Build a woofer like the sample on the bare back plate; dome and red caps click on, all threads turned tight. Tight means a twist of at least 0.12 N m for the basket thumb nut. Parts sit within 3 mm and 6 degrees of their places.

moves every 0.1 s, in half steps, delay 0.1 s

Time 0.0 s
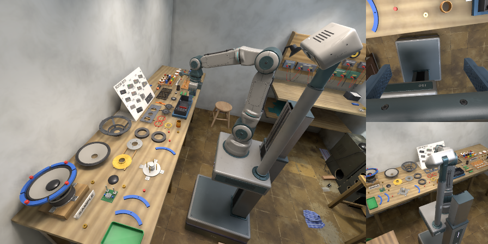C539 R530640480500600500528500596110e599556434

hold
B501500504
B502500515
B505500531
R498500498 B507500547
B509501560
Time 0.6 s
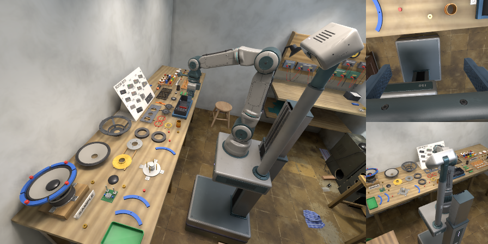C539 R525640474500600500521500598110e597556433

B511501570
B512501576
B512501579
B512501579
B512501576
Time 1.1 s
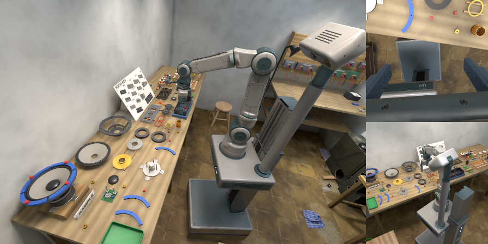C539 R510640450500600500495500600110e591556428

B511501569
B509501559
B507500546
B505500532
B503500516
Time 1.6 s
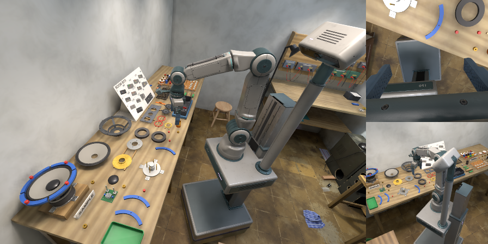C539 R503640429500600500476500597110e587556424

B505500510
R500500502 B512500518
B524501536
R496502498 B535502555
R498500496 B543503566
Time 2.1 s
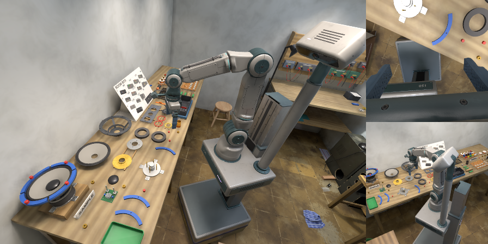C539 R495640417500600500467500594110e579556420

B547503571
B548503571
B544503567
B538502558
B529502543
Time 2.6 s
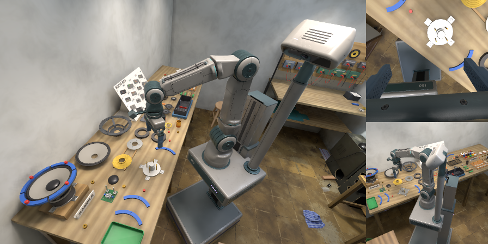C539 R480640382500600500445500584110e561556406

B518501525
R500500502
R502500504
hold
hold
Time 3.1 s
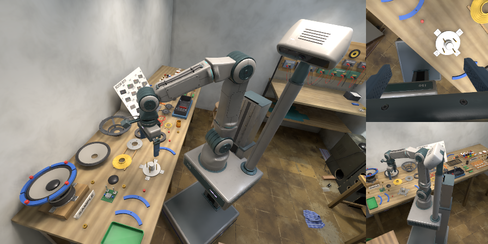C539 R478640376500600500442500581110e557556402

hold
hold
R498516524 B500500500
R496534550
R496548576
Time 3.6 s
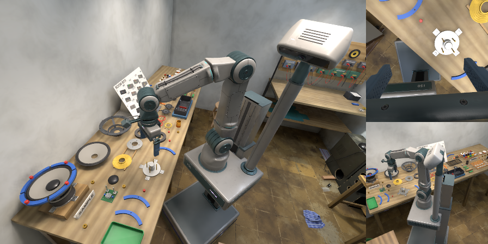C539 R477643381500600500442500581110e557556403

R495554586
R495560592
R496562594
R498562594
R503562593
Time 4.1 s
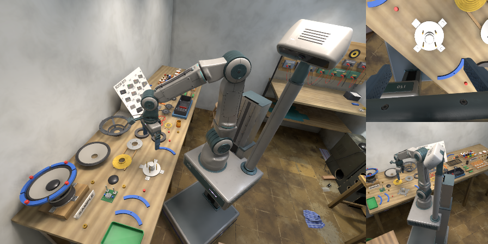C539 R476658403500600500442501581110e552556404

R505560593
R509560593
R509560593
R507562593
R504562595
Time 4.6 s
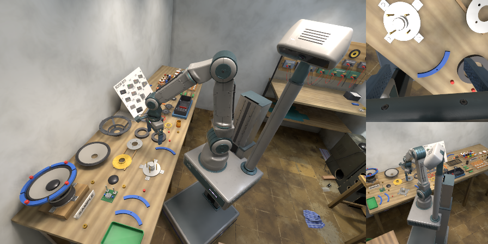C539 R478674426500600500442501581110e541558405

R502562595
R501560592
R501560592
R501562592
R501562592
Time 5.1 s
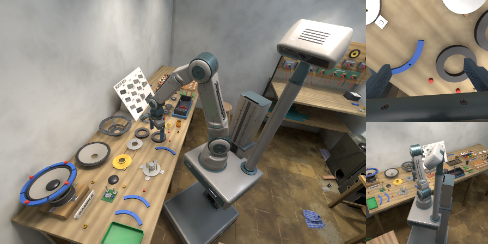C539 R478689450500600500442500581110e523564414

R501562586
R502560578
R501558556
R501550532
R501530514
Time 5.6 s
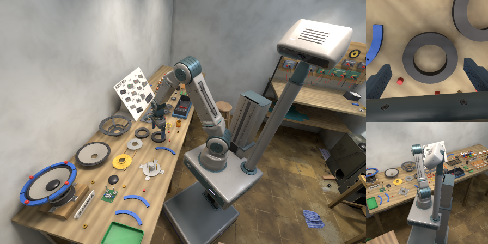C539 R479704467500600500442501581110e511574428

hold
R500500500
hold
hold
R504520500
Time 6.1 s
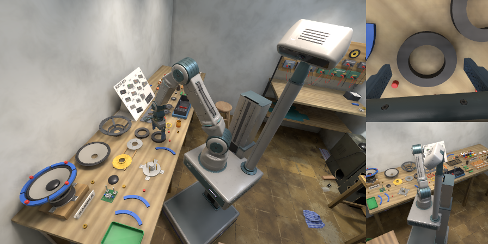C539 R479705467500600500442500581110e510574429

R508540503
R506548502
R502538502
R500522500
hold
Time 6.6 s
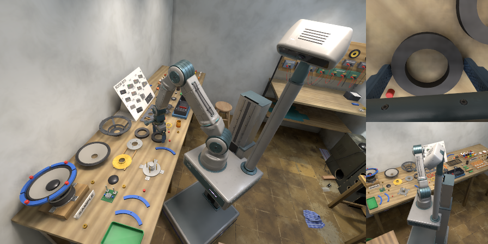C539 R480714468500600500442500581110e506579433

hold
R500498500500500500460
R500498500500500500460
R500500500500500500460
R500500500500500500490
R500500500500500500490
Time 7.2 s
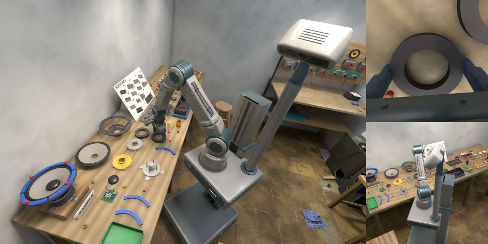C539 R480715468500600500442500581103e506579434

R500498500500500500490
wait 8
R500468498
R501440492
R499420468
R497422442
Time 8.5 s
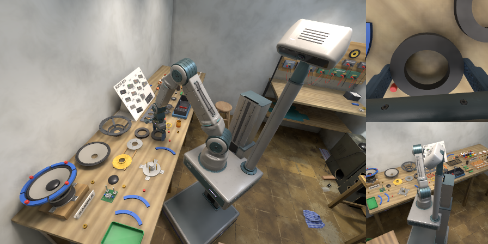C539 R480705465500600500442500581103e511574428

R493442413
R494466397
R495484389
R493488389
R493488389
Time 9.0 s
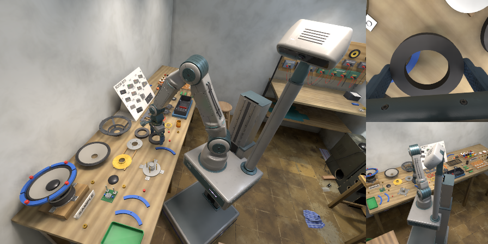C539 R478697441500600500442500581103e519566412

R493490389
R493492389
R495494387
R495496391
R494502399
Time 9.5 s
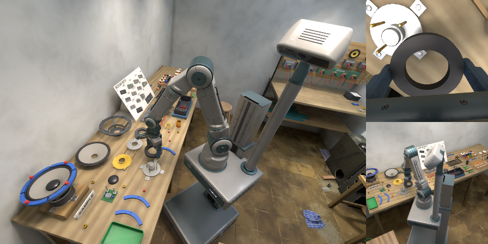C539 R476695413500600500442500581103e523563399

R494510421
R496516446
R500512472
hold
hold
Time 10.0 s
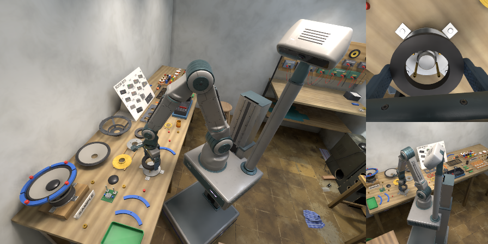C539 R476698400500600500442500581103e522565394

hold
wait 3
R498498502
hold
R500500500
hold
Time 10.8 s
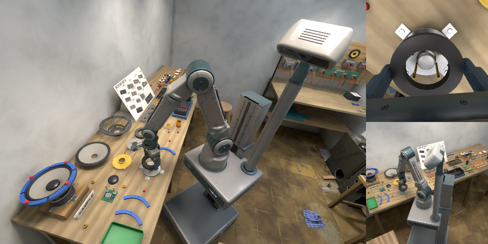C539 R475698401500600500442500581103e521565394

hold
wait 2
R502500500
R504502500
R504506500
R502506500
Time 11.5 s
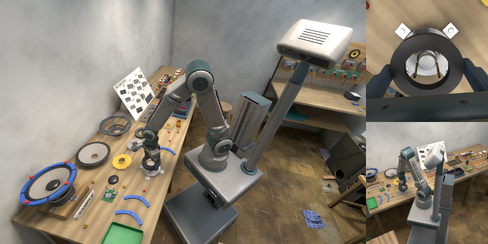C539 R476699400500600500442500581103e521565394

R500508500
hold
hold
R500498500
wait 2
R500514500
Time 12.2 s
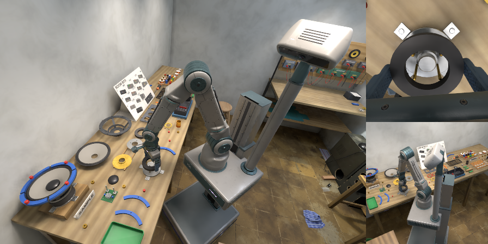C539 R476701401500600500442500581103e519566394

R500530500
R500542500
R500540500
R502534500
R500526500
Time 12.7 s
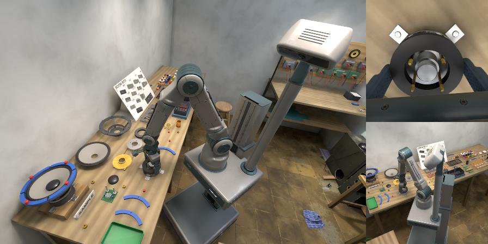C539 R476709400500600500442500581103e511571394

R500516500
R500508500
R500502500
hold
hold
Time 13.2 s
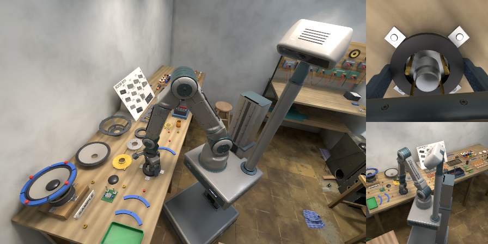C539 R476713400500600500442500581103e508572395

R500502500500500500510
hold
hold
hold
R502484502
R500456502
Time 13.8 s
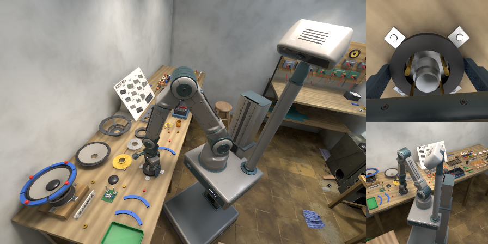C539 R476713400500600500442500581110e509572395

R495430512e563462495
R489416533e568462505
R479428561
R469452586
R464476599
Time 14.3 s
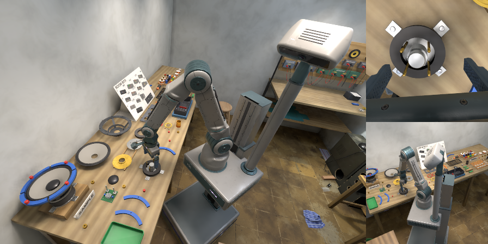C539 R473696409500600500442500581110e521565398

R461488605
R463492605
R463494605
R461494605
R461492605
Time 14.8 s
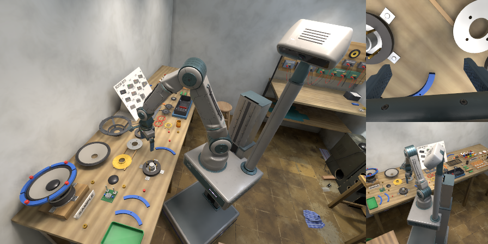C539 R464693435500600500442500581110e513569409

R461492605
R463492605
R463494605
R461498605
R466516596
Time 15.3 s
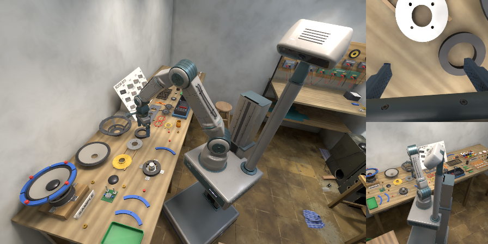C539 R454691462500600500442500581110e505576422

R472542578
R482560553
R490564525
R498546506e477526510
R500522498e488512499
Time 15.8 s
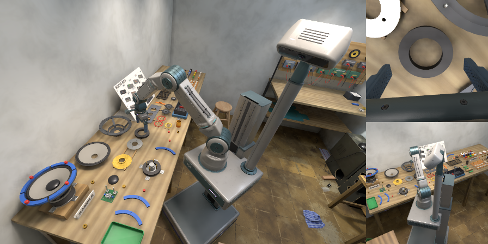C539 R449703476501600500442500581110e496587431

hold
R500500500
hold
R500504500
R500524496
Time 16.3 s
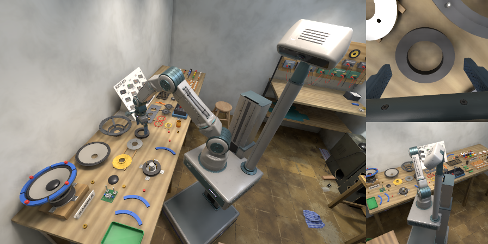C539 R449704476500600500442500581110e496587430

R502544494
R500552494
R500542498
R500524500
hold
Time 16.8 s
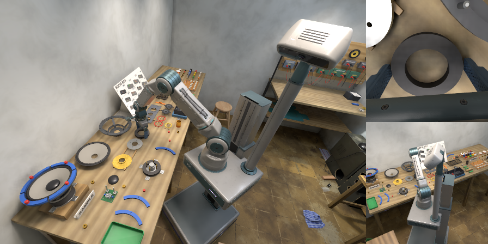C539 R449714475500600500442500581110e492592433

hold
R500498500500500500460
R500500500500500500460
R500500500500500500490
R500500500500500500490
R500500500500500500490
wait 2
R500470500
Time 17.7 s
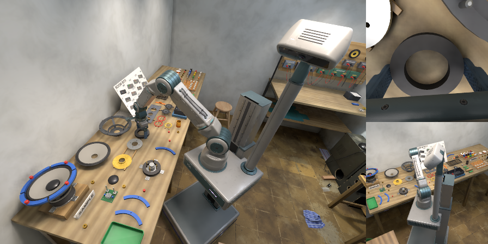C539 R449714475500600500442500581103e492592433

R500440500
R500410498
R505400488
R513408463
R523430434
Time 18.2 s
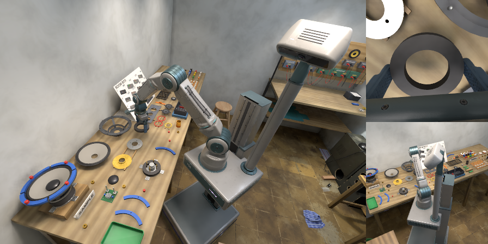C539 R450695473500600500442500581103e501581427

R533464410
R536490401500500500500
R536504397
R537506395
R536506397
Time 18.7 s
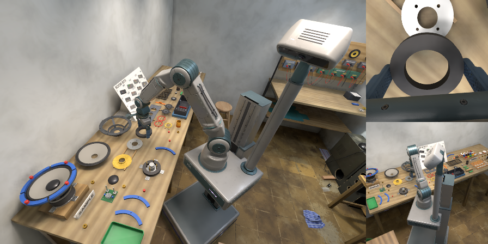C539 R459692448500600500442500581103e511571414

R538506397
R538504399
R538504397e530482452
R536506397
R536506397
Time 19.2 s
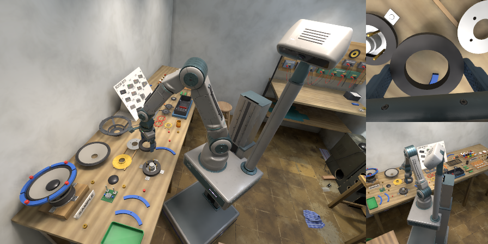C539 R468694422500600500442500581103e518566402

R536506401
R534506408
R526512426
R520516447
R510512473
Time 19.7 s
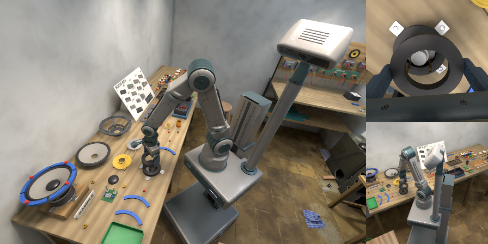C539 R476697402500600500442500581103e522564394

hold
hold
hold
R500500502
R500504502
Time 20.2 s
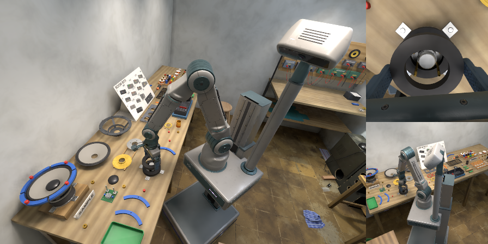C539 R476698401500600500442500581103e522564394

R500508502
R500508500
R500506500
R500506500
R500504500
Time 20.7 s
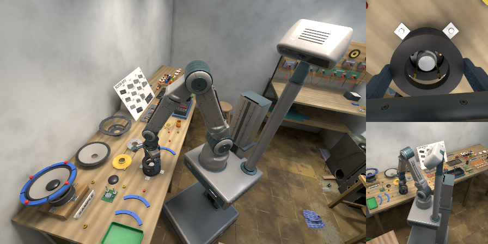C539 R476700401500600500442500581103e520566394

hold
hold
hold
R500516500
R500532500
R502538500
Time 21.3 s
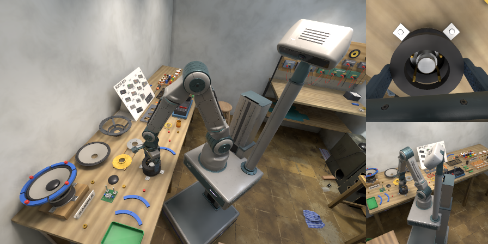C539 R476704401500600500442500581103e516567394

R500528500
R502518500
R500512500
hold
hold
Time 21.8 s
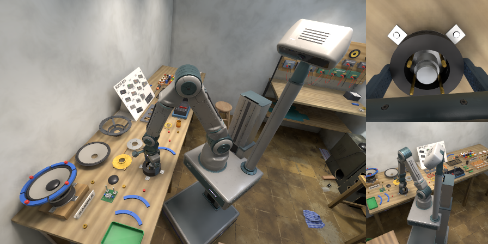C539 R476709401500600500442500581103e511570394

hold
R500502500500500500510
hold
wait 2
R500484502
R498456504
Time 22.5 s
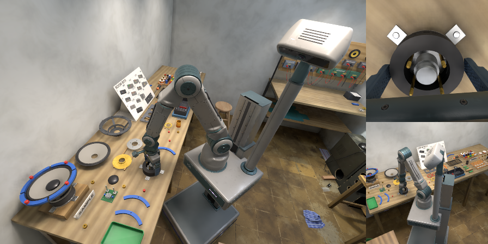C539 R476709401500600500442500581110e512570394

R486436519
R469436542
R450454566
R439476581
R437494589
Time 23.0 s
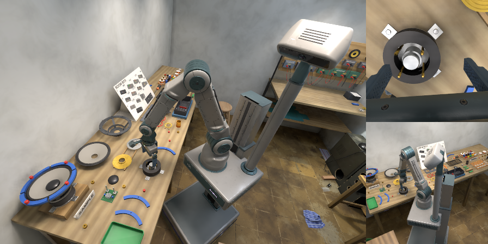C539 R469696410500600500442500581110e517566399

R434504591
R433508589e445534532
R433512589e445538532
R437514585
R439518583
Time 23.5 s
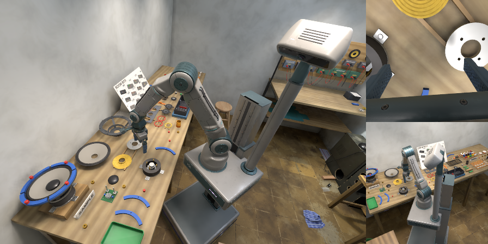C539 R452697433500600500442500581110e504575408

R448522570
R462528549
R480526528
hold
hold
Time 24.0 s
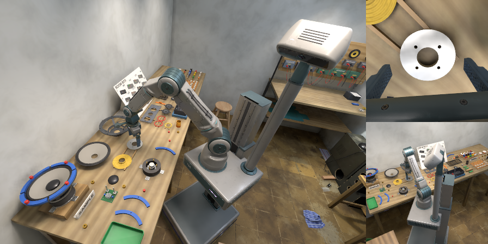C539 R443703446500600500442500581110e496583414

hold
R500500500
R500504500
R500522498
R502540494
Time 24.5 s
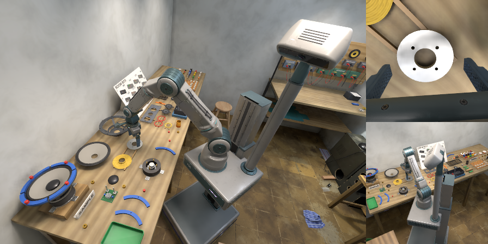C539 R443704446500600500442500581110e495583415

R502546496
R500536498
R500520500
hold
hold
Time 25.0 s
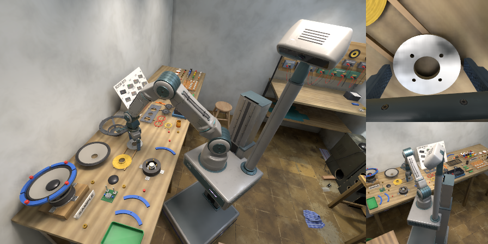C539 R443712446500600500442500581110e492587416

R500500500500500500460
R500500500500500500460
R500500500500500500460
R500500500500500500490
R500500500500500500490
R500500500500500500490
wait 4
R502472498
R507446491
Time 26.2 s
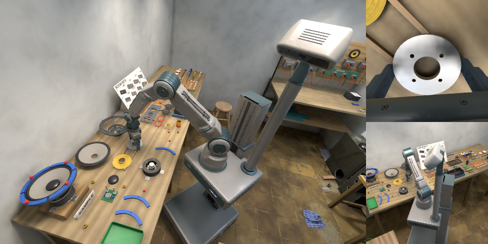C539 R443712446500600500442500581099e492586416

R520426472
R538430447
R552448428
R561468419
R565484415
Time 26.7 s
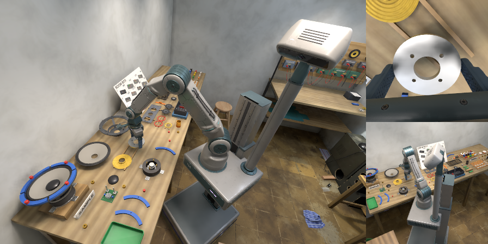C539 R451698434500600500442500581099e506573407

R565488413
R565490413
R563492413
R561496417
R556500422
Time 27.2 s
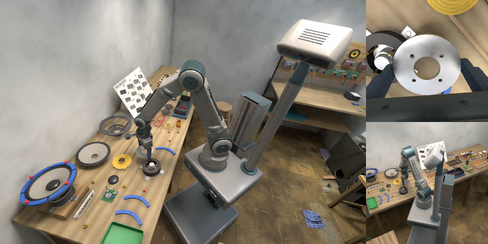C539 R467696413500600500442500581099e519566398

R547506438
R534512455
R518510477
hold
hold
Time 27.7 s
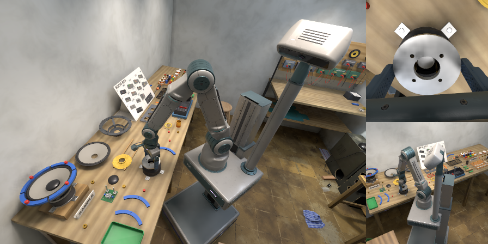C539 R476698401500600500442500581099e522565394

hold
hold
R500498500
R500502498
R500506498
R500508500
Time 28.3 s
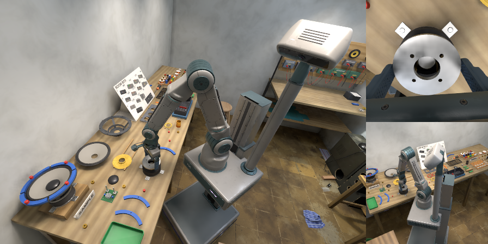C539 R476698401500600500442500581099e521565394

R500508500
R502508500
R500510500
R500510500
R500508500
